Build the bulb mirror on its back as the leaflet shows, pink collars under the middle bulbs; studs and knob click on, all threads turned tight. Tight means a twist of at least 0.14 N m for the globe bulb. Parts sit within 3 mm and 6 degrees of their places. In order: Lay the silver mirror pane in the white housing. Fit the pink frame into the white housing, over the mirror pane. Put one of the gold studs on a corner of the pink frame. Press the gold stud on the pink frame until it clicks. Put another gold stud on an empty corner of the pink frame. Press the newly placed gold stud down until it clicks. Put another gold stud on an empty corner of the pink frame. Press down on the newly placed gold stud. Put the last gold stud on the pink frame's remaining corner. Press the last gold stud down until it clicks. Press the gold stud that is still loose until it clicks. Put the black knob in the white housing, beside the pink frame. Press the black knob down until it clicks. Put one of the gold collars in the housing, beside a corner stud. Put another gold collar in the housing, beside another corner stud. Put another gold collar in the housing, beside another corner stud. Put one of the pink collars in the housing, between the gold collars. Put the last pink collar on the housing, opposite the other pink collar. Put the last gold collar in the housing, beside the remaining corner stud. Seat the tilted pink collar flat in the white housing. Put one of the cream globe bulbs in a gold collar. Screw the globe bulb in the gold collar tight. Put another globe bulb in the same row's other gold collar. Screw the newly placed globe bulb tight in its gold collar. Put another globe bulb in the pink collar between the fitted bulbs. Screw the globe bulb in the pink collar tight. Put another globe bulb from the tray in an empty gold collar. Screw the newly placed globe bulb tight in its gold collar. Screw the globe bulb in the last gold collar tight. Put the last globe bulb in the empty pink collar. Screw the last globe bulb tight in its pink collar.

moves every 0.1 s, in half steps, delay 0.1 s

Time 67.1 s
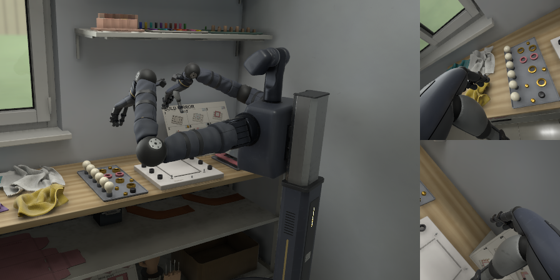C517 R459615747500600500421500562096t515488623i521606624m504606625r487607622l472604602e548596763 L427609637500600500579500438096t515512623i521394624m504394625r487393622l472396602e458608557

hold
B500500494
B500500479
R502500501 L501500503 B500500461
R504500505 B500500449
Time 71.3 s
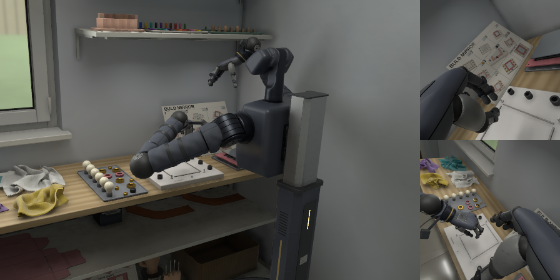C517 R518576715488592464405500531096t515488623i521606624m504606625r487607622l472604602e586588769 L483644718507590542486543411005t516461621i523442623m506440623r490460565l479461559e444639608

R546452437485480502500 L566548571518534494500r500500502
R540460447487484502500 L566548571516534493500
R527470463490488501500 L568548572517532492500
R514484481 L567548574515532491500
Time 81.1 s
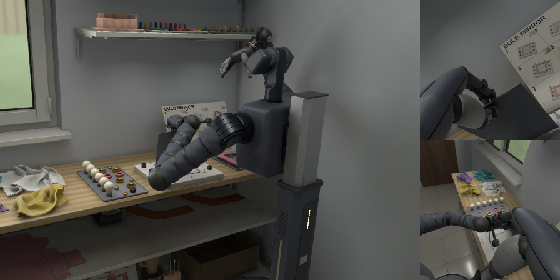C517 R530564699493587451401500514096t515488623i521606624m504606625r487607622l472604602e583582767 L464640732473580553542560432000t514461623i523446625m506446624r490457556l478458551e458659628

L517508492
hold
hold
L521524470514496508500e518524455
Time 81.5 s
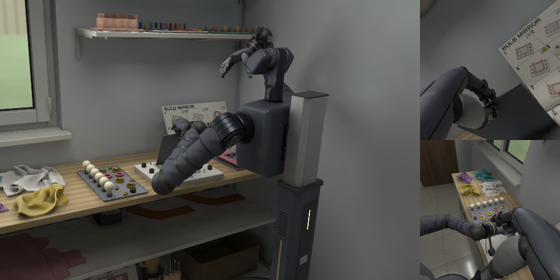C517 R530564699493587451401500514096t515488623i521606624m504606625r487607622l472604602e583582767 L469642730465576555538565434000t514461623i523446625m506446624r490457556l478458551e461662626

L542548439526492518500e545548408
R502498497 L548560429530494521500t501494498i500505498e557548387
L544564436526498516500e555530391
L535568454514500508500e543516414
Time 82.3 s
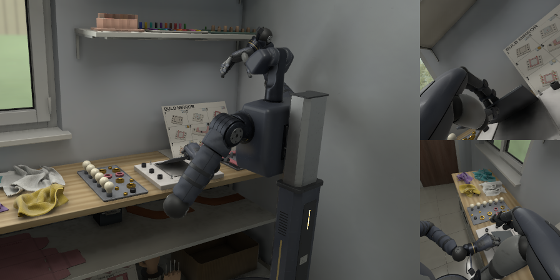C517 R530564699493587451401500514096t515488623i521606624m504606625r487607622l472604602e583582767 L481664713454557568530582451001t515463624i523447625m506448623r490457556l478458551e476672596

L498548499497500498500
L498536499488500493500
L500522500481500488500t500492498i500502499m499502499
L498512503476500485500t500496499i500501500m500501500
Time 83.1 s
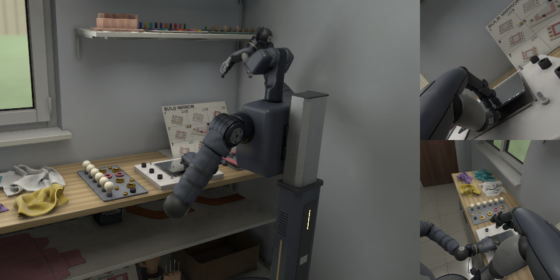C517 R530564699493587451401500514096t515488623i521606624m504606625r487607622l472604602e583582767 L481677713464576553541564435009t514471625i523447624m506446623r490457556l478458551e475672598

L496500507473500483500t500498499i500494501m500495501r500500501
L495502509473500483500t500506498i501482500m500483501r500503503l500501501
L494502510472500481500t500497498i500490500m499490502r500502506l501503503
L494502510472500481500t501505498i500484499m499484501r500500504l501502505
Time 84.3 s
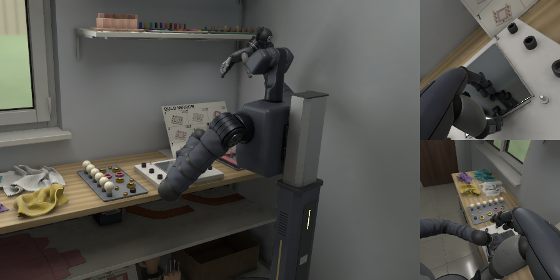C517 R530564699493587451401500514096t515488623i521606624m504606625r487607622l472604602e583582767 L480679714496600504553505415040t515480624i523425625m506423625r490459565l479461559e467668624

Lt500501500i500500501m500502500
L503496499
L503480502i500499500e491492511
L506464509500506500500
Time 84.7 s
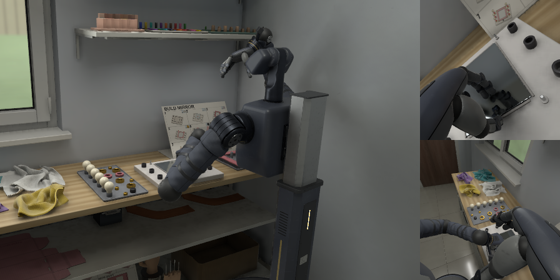C517 R530564699493587451401500514096t515488623i521606624m504606625r487607622l472604602e583582767 L480679714496600503553505415039t515480624i524426626m506425625r490459566l479461559e468668624

L530470535498526499500
L557486563497548498500
L571496579497560498500
L575498584497562498500
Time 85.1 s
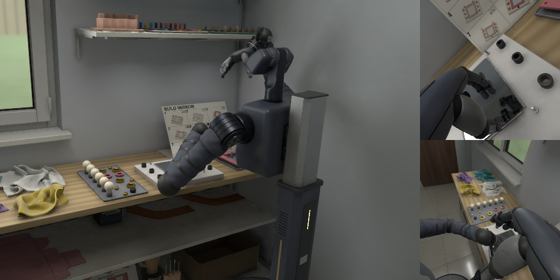C517 R530564698493587451401500514096t515488623i521606624m504606625r487607622l472604602e583582767 L487673721497600503536504407040t515481624i524425625m506426625r490459566l479461559e466665633

L577498585497562498500
L577500585497564498500
L577500585498564499500
L577500585497564501500
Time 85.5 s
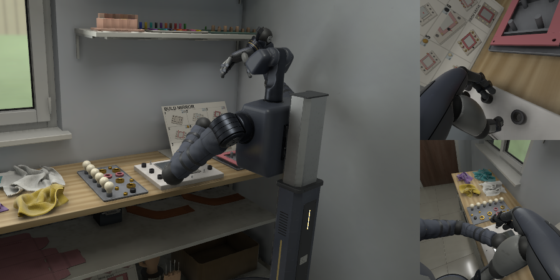C517 R530564699493587451401500514096t515488623i521606624m504606625r487607622l472604602e583582767 L504673739499600500489500401040t515481624i524425625m506426625r490459566l479461559e469660651

L577500585497564501500
L578500583497562501500e540440592
L579500581497562501500e540418595
L571502579497560501500e549406591
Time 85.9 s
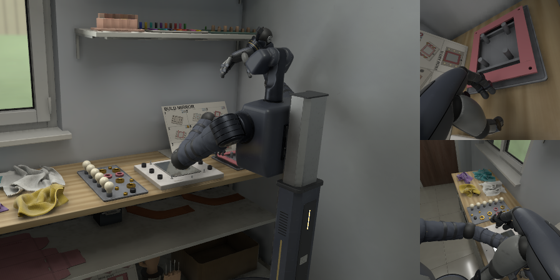C517 R530564699493587451401500514096t515488623i521606624m504606625r487607622l472604602e583582767 L519673755498600498449497414040t515481624i524425625m506426625r490459566l479461559e477649671

L552510560500544500500e548426567
L532516536500526500500e539456540
L512512515e518482516
L502504504503502499500
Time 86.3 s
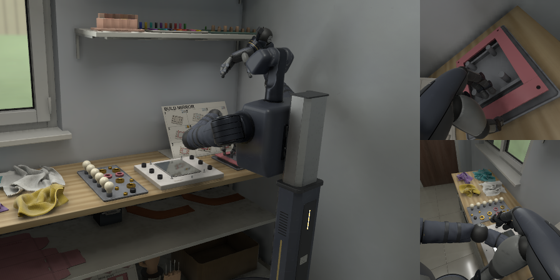C517 R530564699493587451401500514096t515488623i521606624m504606625r487607622l472604602e583582767 L533675770496600496420494441040t515481624i524425625m506426625r490459566l479461559e487633686

hold
hold
L496512500
L491522499e495502497
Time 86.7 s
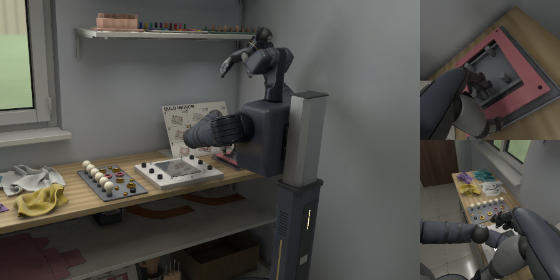C517 R530564699493587451401500514096t515488623i521606624m504606625r487607622l472604602e583582767 L533676771496600497419495442040t515481624i524425625m506426625r490459566l479461559e487633687

L493530500e494496499
L496532500e494496501
L501526498t500494499i500503499m500503499e497500501
L500516500t500498500i500502500m500502500e499498502
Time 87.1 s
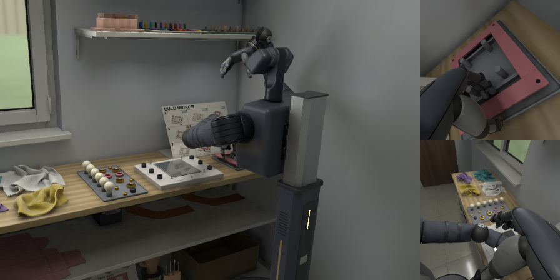C517 R530564699493587451401500514096t515488623i521606624m504606625r487607622l472604602e583582767 L532681771496600497419495441040t515481624i524425625m506426625r490459566l479461559e486633686

Lt500492499i500504499m500504499r500500499e499496502
L500502500t501486497i499507499m500507498r500500497l500500498
Lt502481495i499509498m500508497l501500497
Lt500503501i500498501m500499501r500500501l500500501
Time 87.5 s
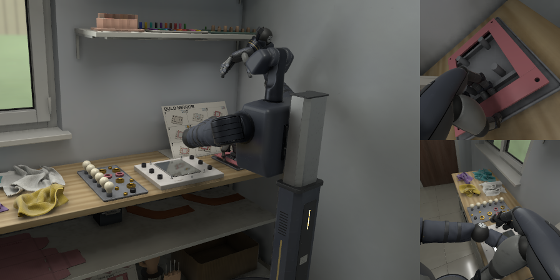C517 R530564699493587451401500514096t515488623i521606624m504606625r487607622l472604602e583582767 L532684771496600497419495441029t515474623i523430625m506430624r490459565l479461559e486633686

Lt500496500i500501500m500502500r500500501l500500501
Lt501487497i500506499m500506499r500500499l500499499
Lt502480494i499510498m500509497r500500497
Lm500509497l501499497
Lt501481494i499510498m500511497r500500497
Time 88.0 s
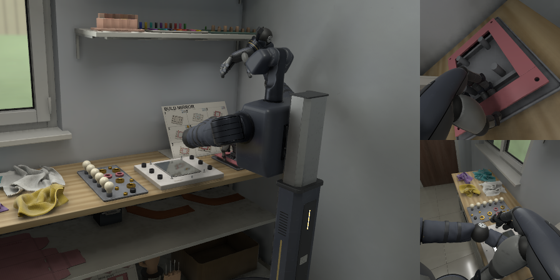C517 R530564699493587451401500514096t515488623i521606624m504606625r487607622l472604602e583582767 L532684771496600497419495441027t516472623i523430625m506430624r490459562l479460556e486633686

Ll501499498
Lr500500497l500500498
L498496499l500500498
L498482499502500497500r500499497l500500498e487488499
L498466499504500493500e474476496
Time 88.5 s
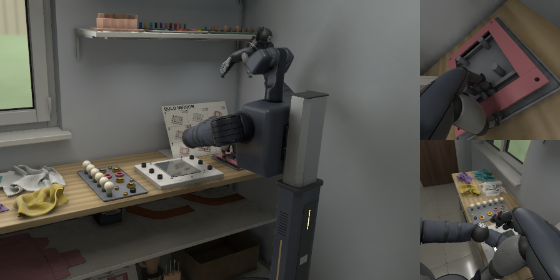C517 R530564699493587451401500514096t515488623i521606624m504606625r487607622l472604602e583582767 L532684771496600497419495441027t515473624i523431625m507431625r490459559l479460553e486633686

L499458497504500493500e473470498
L501460498504500493500r500499498l500499499e476472497
L500474500503500495500e485484498
Le496496500
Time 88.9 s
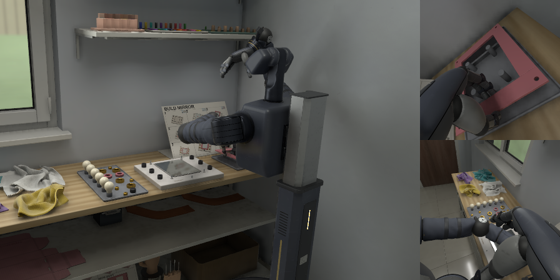C517 R530564699493587451401500514096t515488623i521606624m504606625r487607622l472604602e583582767 L532676771500600500419500441027t515471623i524430625m507430626r490458557l478459552e481627686

Lt502482495i499511497m499512495r500499499
hold
L501496498501500498500
L499482494501498498500e486484496
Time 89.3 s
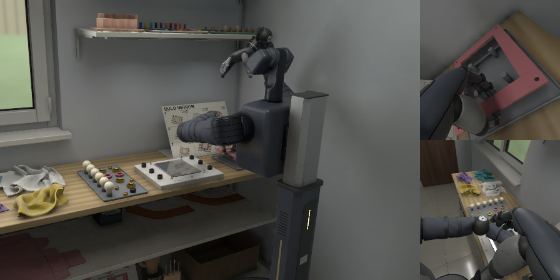C517 R530564699493587451401500514096t515488623i521606624m504606625r487607622l472604602e583582767 L532675771501600500419501441027t515472623i524430625m506430625r490457556l478459551e480626686

L492470486501494498500e469468493
L478470463501480498500
L466480437501464498500e415488443
L458488423501456498500e414492433
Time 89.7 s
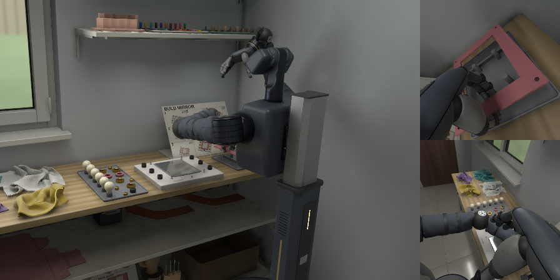C517 R530564699493587451401500514096t515488623i521606624m504606625r487607622l472604602e583582767 L531671769501600501421502438027t515472623i524430625m506430625r490457556l478459551e473621683

L457494417501452498500
L458498416499452497500
L459498418498452499500
L456500419498452499500
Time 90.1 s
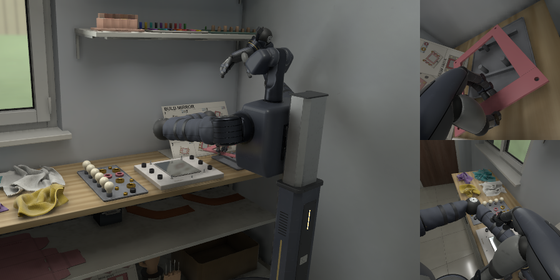C517 R530564699493587451401500514096t515488623i521606624m504606625r487607622l472604602e583582767 L520669750501600502450502413027t515472623i524430625m506430625r490457556l478459551e455620667

L452500421500452500500
L446498424500450500500
L441498428498448499500
L438498433498448499500
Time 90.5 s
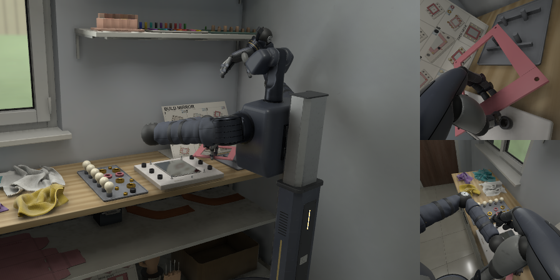C517 R530564699493587451401500514096t515488623i521606624m504606625r487607622l472604602e583582767 L511669734500600502480502402027t515472623i524430625m506430625r490457556l478459551e446621651

L434500436500448500500e479506438
L431500437500448500500e481498439
L433502438500448500500
L435506441499450502500
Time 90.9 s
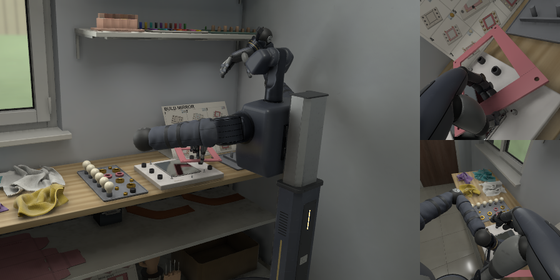C517 R530564699493587451401500514096t515488623i521606624m504606625r487607622l472604602e583582767 L494669718500600502525502403027t515472623i524430625m506430625r490457556l478459551e441622637

L441514447497456501500
L460522466498472499500
L482528484500486500500
L495520497
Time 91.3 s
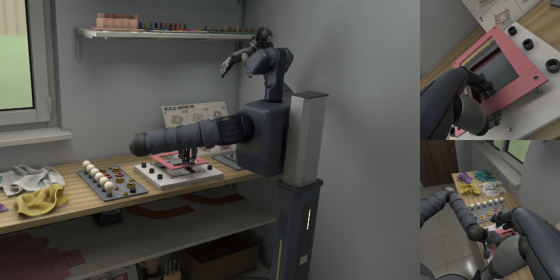C517 R530564699493587451401500514096t515488623i521606624m504606625r487607622l472604602e583582767 L482672707500600502553501415027t516472623i524430625m506430625r490457556l478459551e439625626

hold
L502498501501500503500
hold
hold
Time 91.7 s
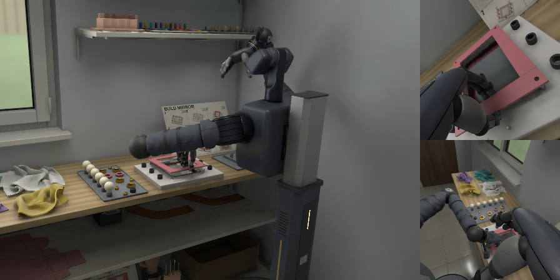C517 R530564699493587451401500514096t515488623i521606624m504606625r487607622l472604602e583582767 L482674706500600502555501417027t516472623i524430625m506430625r490457556l478459551e440626625

L501502498502502504500
L501504498504504505500
hold
hold
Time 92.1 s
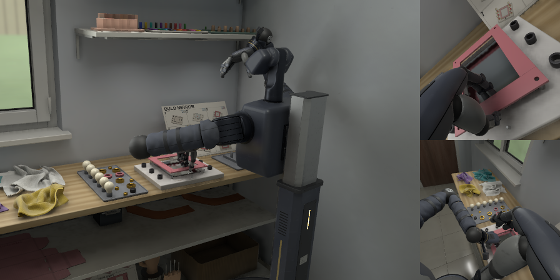C517 R530564699493587451401500514096t515488623i521606624m504606625r487607622l472604602e583582767 L482675706498600503554504416027t516472623i524430625m506430625r490457556l478459551e440627625

hold
L502502501501498498500
L502504501
L503506499
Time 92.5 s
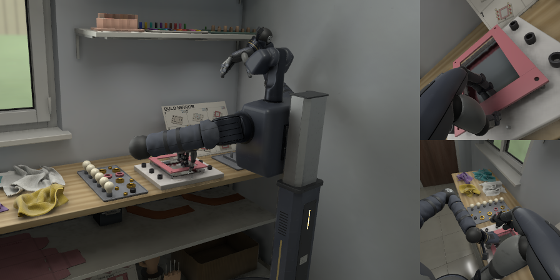C517 R530564699493587451401500514096t515488623i521606624m504606625r487607622l472604602e583582767 L482675706498600503554504416027t516472623i524430625m506430625r490457556l478459551e440627625

L501506498
L500506500
L500506500
L500508500e500500500
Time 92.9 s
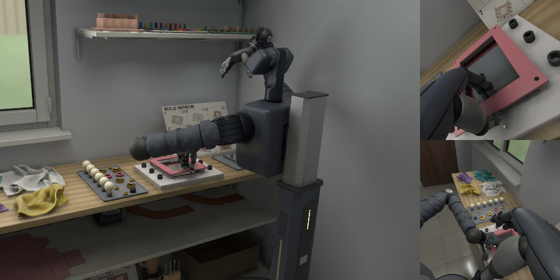C517 R530564699493587451401500514096t515488623i521606624m504606625r487607622l472604602e583582767 L482677706499600503554503416027t516472623i524430625m506430625r490457556l478459551e440628625

L500510500e498498499
L500510500
L500508500
hold
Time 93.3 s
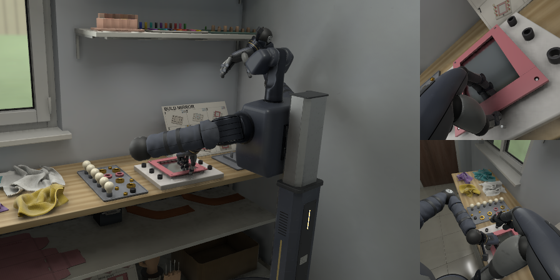C517 R530564699493587451401500514096t515488623i521606624m504606625r487607622l472604602e583582767 L482679706498600503555504416027t516472623i524430625m506430625r490457556l478459551e440628625

hold
Lt502482495m499513495
hold
L500500500500500500500t502486496i499508498m500510496
Lt500495499i500503500m500503499
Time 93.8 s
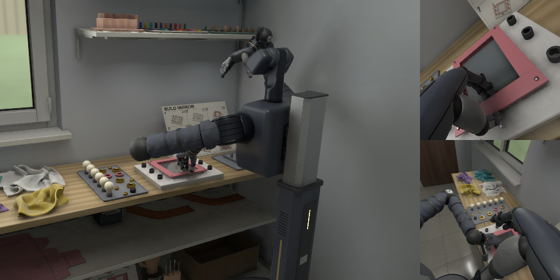C517 R530564699493587451401500514096t515488623i521606624m504606625r487607622l472604602e583582767 L482680706499600503554503416027t516472624i524430625m506431625r490457556l478459551e440628625

Lt500501500i500499500m500499500
Lt500502500i500498500m500498500
Lt500502500i500497500m500497500
hold
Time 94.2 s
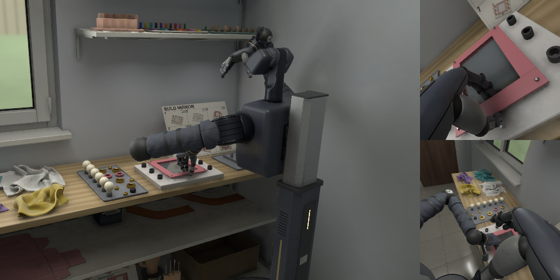C517 R530564699493587451401500514096t515488623i521606624m504606625r487607622l472604602e583582767 L482680706499600503554503416030t516474624i524429625m506429625r490457556l478459551e440628625

Lt500502500i500499500m500499500r500500501l500500501
Lt500503500r500502504
Lt500503501r500503505l501502505
Lt499503501r500502506l500501503
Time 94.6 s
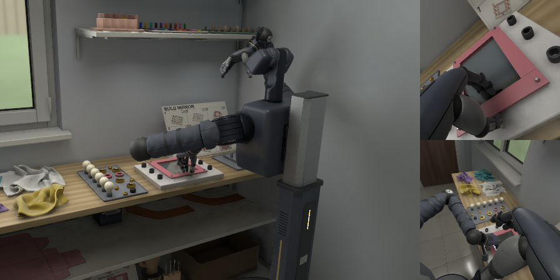C517 R530564699493587451401500514096t515488623i521606624m504606625r487607622l472604602e583582767 L482680706499600503554503416035t516477624i524427625m506427625r490459558l478459552e440628625

Ll501503504
Ll501502503
L501496498t500501500r500500502l501501503
L501486498r500500502
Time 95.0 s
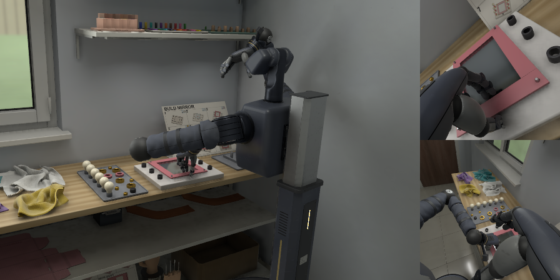C517 R530564699493587451401500514096t515488623i521606624m504606625r487607622l472604602e583582767 L482680706499600503554503416036t515478625i524427625m506427625r490460563l479462557e440628625

L500472500r500500502
L500452500l500499501
L500438500r500500501
L500428500
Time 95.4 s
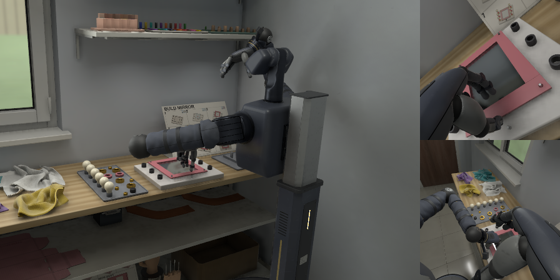C517 R530564699493587451401500514096t515488623i521606624m504606625r487607622l472604602e583582767 L482674706499600503554504416037t515479625i524427625m506427625r490460565l479461559e439626625

L500424500e493456512
L500436500
L502456501
L502478501
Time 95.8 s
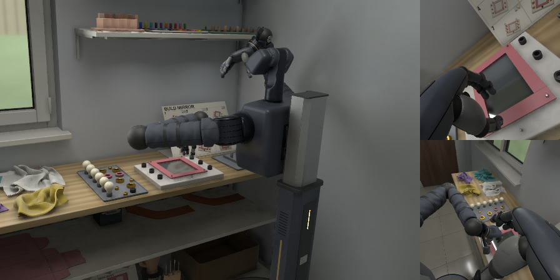C517 R530564699493587451401500514096t515488623i521606624m504606625r487607622l472604602e583582767 L482657706498600503555504416037t515479625i524427625m506427625r490460566l479461559e438618627

L500494500
hold
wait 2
B500500504
B500500512
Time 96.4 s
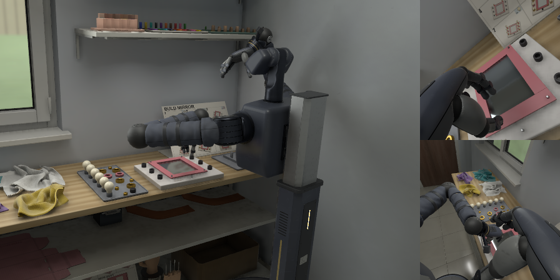C517 R530564699493587451401500514096t515488623i521606624m504606625r487607622l472604602e583582767 L482656706499600503554504416037t515479625i524427625m506427625r490460566l479461559e438616628

B500500522
B500500530
R497500498 B500500538
L499500497 B500500545
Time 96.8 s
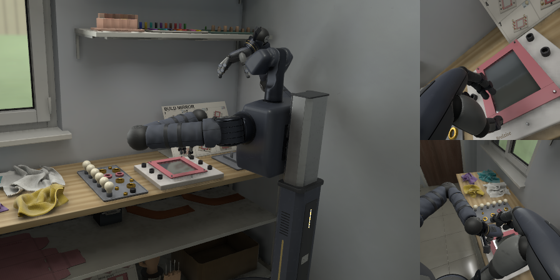C517 R527564696496587450400500508096t515488623i521606624m504606625r487607622l472604602e576582768 L478656701498600503559503420037t515479625i524427625m506427625r490460566l479461559e439616620

B500500552
B500500558
B500500564
B500500569
